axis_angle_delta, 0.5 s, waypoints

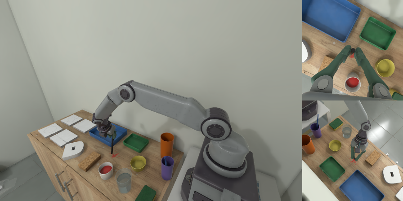R 563 -16 142, 20 -44 -87, -96 -25 -9, 10. Camera 48 381 659, 47 -77 -43, -85 -52 0

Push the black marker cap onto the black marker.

position: -1.1 1.2 -2.5; rotation: 0.75 0.22 -0.62 21.3; gripper: 0.0
